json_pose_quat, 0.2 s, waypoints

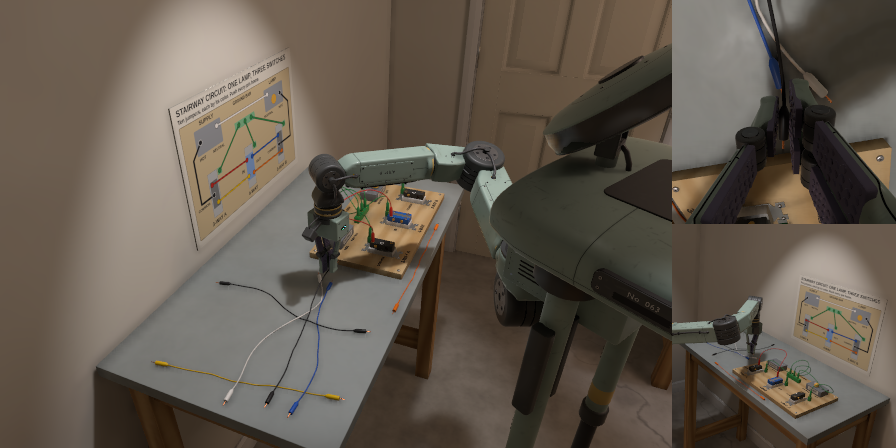R 665 149 60, 0 1 -100, 95 33 0, 7. Base. Camera -180 715 823, 69 -48 -54, -58 -81 -2
{"arm": {"position": [0.665, 0.149, 0.060], "rotation": [0.002, -0.581, -0.814, -0.002], "gripper": 0.007}, "base": [0.000, 0.000, 0.000]}

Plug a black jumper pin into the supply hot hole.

{"arm": {"position": [0.654, 0.171, 0.119], "rotation": [0.048, -0.627, -0.777, -0.034], "gripper": 0.000}}
